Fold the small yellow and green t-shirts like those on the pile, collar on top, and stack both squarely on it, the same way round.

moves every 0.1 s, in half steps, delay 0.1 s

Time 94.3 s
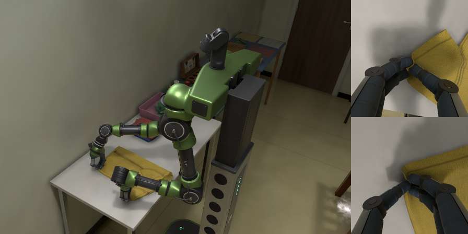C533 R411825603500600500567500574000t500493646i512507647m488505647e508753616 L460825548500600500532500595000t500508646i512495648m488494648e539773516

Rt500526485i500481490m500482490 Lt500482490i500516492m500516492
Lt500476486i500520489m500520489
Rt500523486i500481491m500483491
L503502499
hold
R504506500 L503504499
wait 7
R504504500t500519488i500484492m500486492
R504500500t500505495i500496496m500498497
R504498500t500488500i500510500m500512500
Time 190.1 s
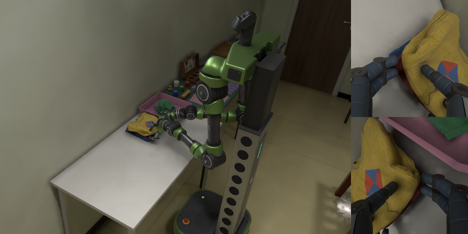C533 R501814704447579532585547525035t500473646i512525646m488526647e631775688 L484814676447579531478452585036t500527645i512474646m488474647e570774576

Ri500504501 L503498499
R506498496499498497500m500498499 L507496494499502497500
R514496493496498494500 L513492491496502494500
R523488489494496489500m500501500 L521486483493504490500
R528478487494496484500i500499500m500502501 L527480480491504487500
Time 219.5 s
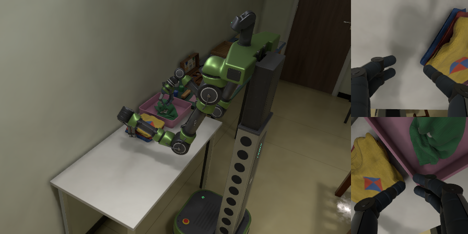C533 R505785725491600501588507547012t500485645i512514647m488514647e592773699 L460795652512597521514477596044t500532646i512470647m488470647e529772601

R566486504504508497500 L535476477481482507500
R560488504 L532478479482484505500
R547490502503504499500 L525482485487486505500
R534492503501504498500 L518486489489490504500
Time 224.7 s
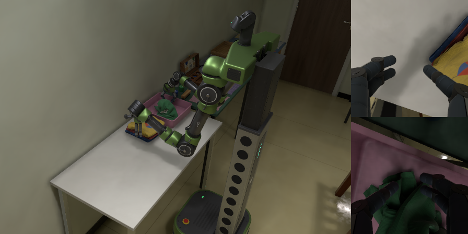C533 R511815786503599512600498494034t500474645i512525646m488525646e586768716 L467789647505600508501492600044t500532646i512470647m488470647e537774600

hold
R501500498
R499502497t500503500i500498500m500497500
R497506496t500502500i500499500m500499500
R497508496t500504499i500497499m500497499
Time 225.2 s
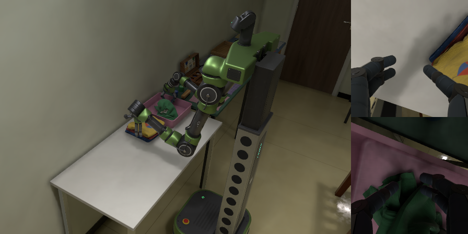C533 R511816786503599512600498494033t500474645i512525646m488524646e586768716 L467789647505600508501492600044t500532646i512470647m488470647e537774600

R495510496t500500501i500499500m500500501
R495510496m500501500
R497512496t500499501i500501501
R499512497
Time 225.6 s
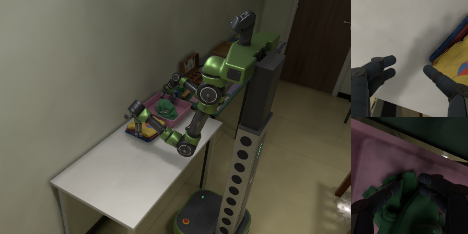C533 R510818786503599512600498493030t500476646i512523646m488523647e586768716 L467789647505600508501492600044t500532646i512470647m488470647e537774600

R499512497
R501512498
R501514498
R501514498
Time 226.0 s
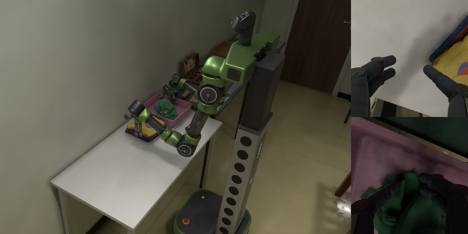C533 R509820786503599512600498494031t500475646i512524647m488524646e586768716 L467789647505600508501492600044t500532646i512470647m488470647e537774600

R501514498
R501512498
R503512499499500502500
R503512499
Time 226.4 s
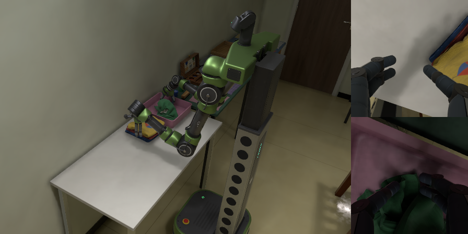C533 R509823786503599512600498494031t500475646i512524647m488524646e586768716 L467789647505600508501492600044t500532646i512470647m488470647e537774600

R503510499
hold
hold
hold
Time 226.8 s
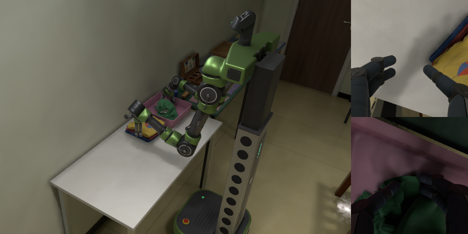C533 R509824786502599512600498494031t500476646i512524647m488524646e586768716 L467789647505600508501492600044t500532646i512470647m488470647e537774600

hold
R502502501498500499500t500500499
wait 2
R501502498
Rm500500501
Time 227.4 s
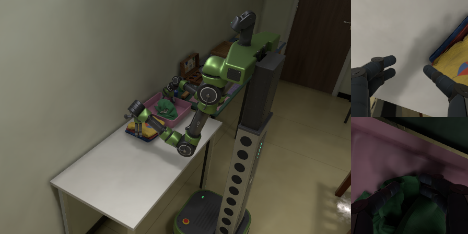C533 R509824786503599511600498494031t500476645i512524647m488524646e586768716 L467789647505600508501492600044t500532646i512470647m488470647e537774600

Rt500499501m500499501
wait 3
Rt500503500i500496500m500496500
Rt500505500i500494500m500494500
hold
Rt500505500i500494500m500494500
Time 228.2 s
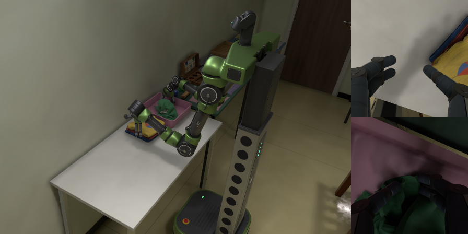C533 R509824786503599511600498494026t500478645i512521647m488522647e586768716 L467789647505600508501492600044t500532646i512470647m488470647e537774600

R503502499t500505500i500494500m500495500
Rt500505500i500494500m500495500
Rt500505500i500494500m500494500
Rt500505500i500494500
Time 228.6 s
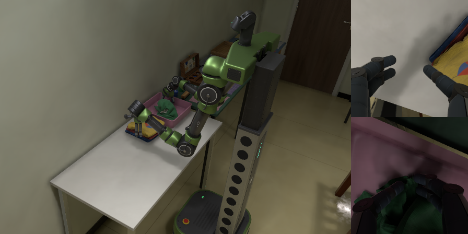C533 R509824786503599511600498494014t500483645i512514647m488517647e586768716 L467789647505600508501492600044t500532646i512470647m488470647e537774600

Rt500505500i500494500m500494500
Rt500505500i500494499m500494500
Rt500505500i500493499m500494500
Rt500505500i500494500m500494500
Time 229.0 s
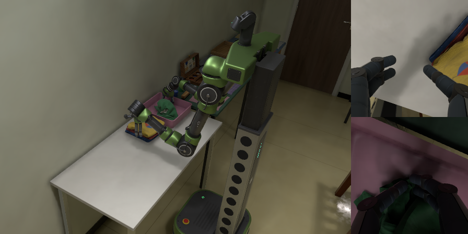C533 R509824786503599511600498494003t500489645i512508647m488511647e586768716 L467789647505600508501492600044t500532646i512470647m488470647e537774600

Rt500506500i500494500m500494500
Rt500501499i500494499m500493499
Rm500492499
R501502498m500492499
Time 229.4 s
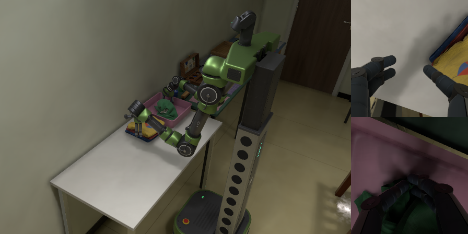C533 R509824786503599511600498494000t500490647i512505648m488508648e586768717 L467789647505600508501492600044t500532646i512470647m488470647e537774600

Rt500511496i500491496m500493497
Rt500520491i500485492m500488493
Rt500527486i500480489m500483490
R501502498
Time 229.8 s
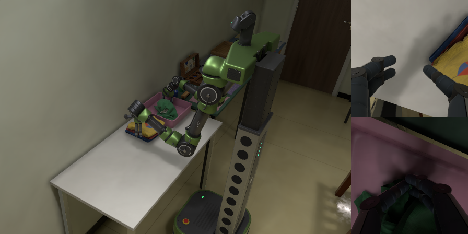C533 R509824786503599511600498494000t500492646i512502647m488505647e586768716 L467789647505600508501492600044t500532646i512470647m488470647e537774600

R503502499t500523487i500484491
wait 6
R503504499
hold
hold
R501496498
R501490498
R500478496
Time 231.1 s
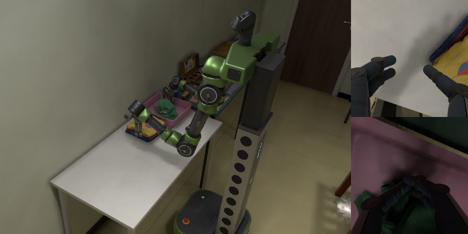C533 R509824786503599511600498494000t500493645i512498646m488505647e586768716 L467789647505600508501492600044t500532646i512470647m488470647e537774600

R501464494
R500454491t500520489i500487493m500484492
R501448489t500514493i500492495m500488494
R500446487t500510495i500495497m500491496
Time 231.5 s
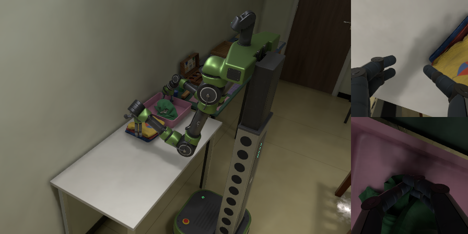C533 R509820785503599511600498494000t500494645i512498645m488506647e586768716 L467789647505600508501492600044t500532646i512470647m488470647e537774600

R500444487499500502500
R500444487
R500444485499498502500
R501446483498498504500
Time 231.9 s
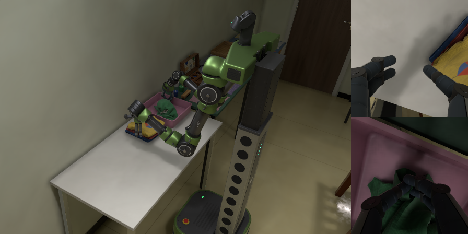C533 R509811783502599511600499494000t500493645i512499646m488506647e586768715 L467789647505600508501492600044t500532646i512470647m488470647e537774600

R502446481500498504500
R502446481500498504500
R503446479499498506500
R504446478499498506500
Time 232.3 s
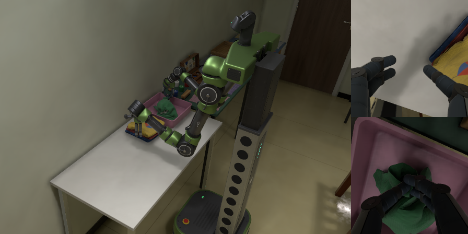C533 R509802780500599511600501495000t500493645i512499646m488506647e586769715 L467789647505600508501492600044t500532646i512470647m488470647e537774600

R506448478498498508500
R507448477498496508500
R505448476498496510500
R506448474499496511500
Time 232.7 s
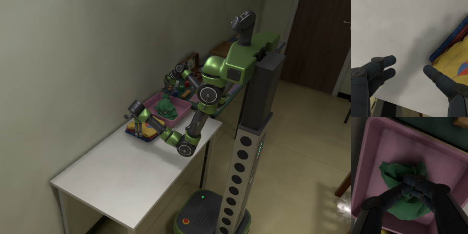C533 R509793776495599510600505496000t500493645i512499646m488506647e587769714 L467789647505600508501492600044t500532646i512470647m488470647e537774600

R506450474499496511500
R507454475500496509500
R507460477498496508500
R505468480498496508500
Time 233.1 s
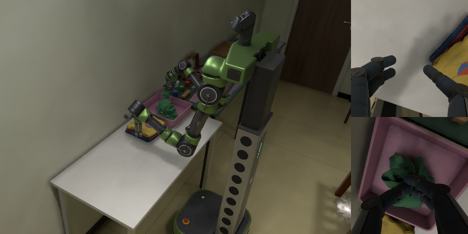C533 R510785772489599510599511499000t500493645i512499646m488506647e589770712 L467789647505600508501492600044t500532646i512470647m488470647e537774600

R504476486
R503486493
hold
hold
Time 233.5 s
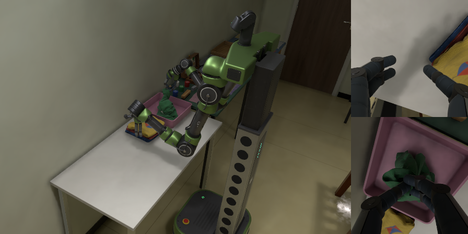C533 R510780770485598509599515500000t500493645i512499646m488506647e590770712 L467789647505600508501492600044t500532646i512470647m488470647e537774600

hold
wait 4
R501494498 L501494498
R501484498e500486500 L501486498e500486500
R501472498e500472500 L501472498e500472500
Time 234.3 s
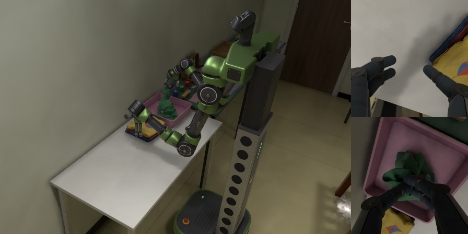C533 R510780770485599509599515500000t500493645i512499646m488506647e589770712 L467789647505600508501492600044t500532646i512470647m488470647e537774600

R503458499e500458500 L503460499e502458501
R503448499e499450502 L503448499e499450502
R503436499e496446503 L503436499e495446502
R503434499e496444505 L501434498e495444502
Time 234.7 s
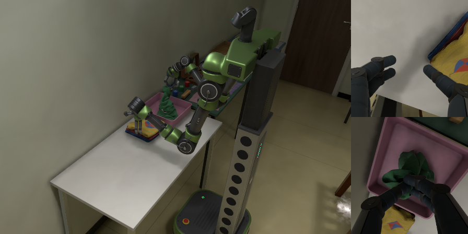C533 R510774770485599509599515500000t500493645i512499646m488506647e589764712 L467783647505600508501492600044t500532646i512470647m488470647e537768600

R501436498e496444503 L501436498e495444502
R501440498e497444501 L501442498e497444501
R501442498e499444502 L503444499e499444502
R503442499e499444502 L503444499e499444502
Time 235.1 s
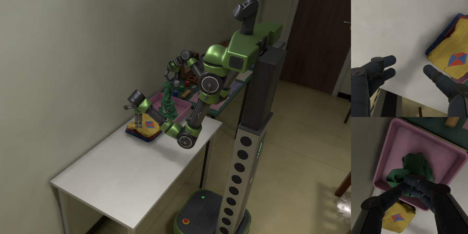C533 R510763770485599509599515500000t500494645i512499646m488506647e589755712 L467773647505600508501492600044t500532646i512470647m488470647e536759600

R503442499e499444502 L503442499e499444502
R503442499e499444502 L502442501e497444501
R501446498e500446500 L500446500e500446500
R501446498e500446500 L501448498e500446500
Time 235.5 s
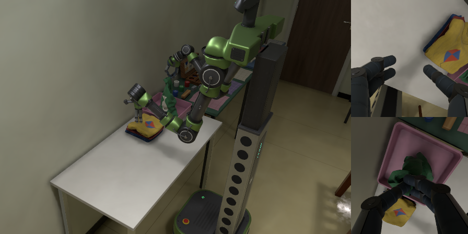C533 R510754770485599509599515500000t500494645i512499646m488506647e589746712 L467763647505600508501492600044t500532646i512470647m488470647e536750600

R501446498e500446500 L501448498e500446500
R503444499e499446502 L503444499e500446500
R503446499e500446500 L503446499e500446500
R503444499e499446502 L503444499e499446502
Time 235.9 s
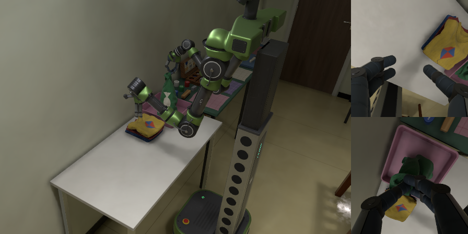C533 R510745769485599509599515500000t500494645i512499646m488506647e589736712 L467754647505600508501492600044t500532646i512470647m488470647e536740600

R503444499e499446502 L501444498e499446502
R501446498e499446502 L501446498e500446500
R501450498e500446500 L501450498e502446501
R501458498e504448497 L503458499e505448498
